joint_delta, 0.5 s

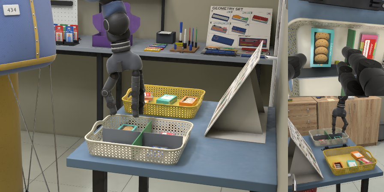R joints 107 32 -112 100 -67 3 134, 836 -120 103, 18 8 -98, 89 42 20, 56, tips 0 -62 176, 15 20 190, -15 13 190. Torso joints 673. Base. Camera 1756 -1226 532, -60 76 -26, 78 62 2

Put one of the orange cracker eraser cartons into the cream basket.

R500499500498499501499448t500556505i500492499m500499499 B500500500
